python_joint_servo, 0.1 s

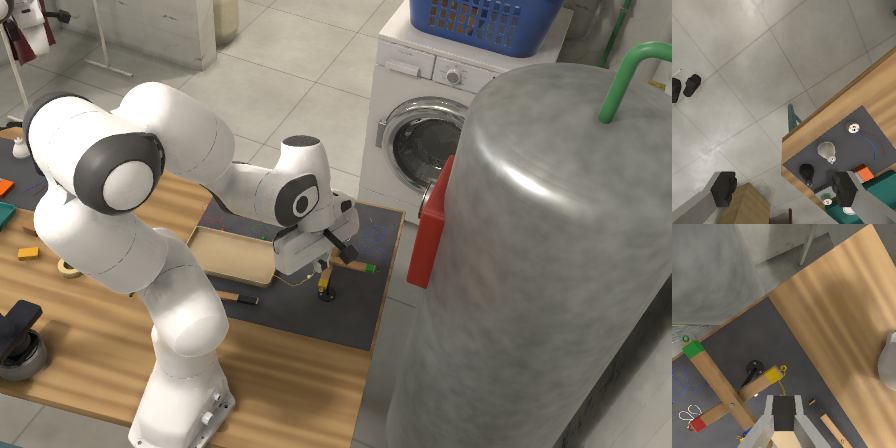R joints -39 -28 13 169 -17 41 -76, 319 -537 193, -16 -25 -96, -88 48 2, 0. L joints -64 67 85 96 -69 79 -188, 722 419 227, 6 -2 -100, -62 -79 -2, 80. Camera -525 -775 1218, 68 17 -72, 32 -95 7
right.servo_j([-0.686, -0.488, 0.223, 2.954, -0.299, 0.708, -1.333])
right.gripper.move(0.000)
left.servo_j([-1.125, 1.176, 1.479, 1.684, -1.196, 1.381, -3.289])
left.gripper.move(0.080)

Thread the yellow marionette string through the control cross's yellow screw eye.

right.servo_j([-0.688, -0.477, 0.226, 2.956, -0.303, 0.697, -1.325])
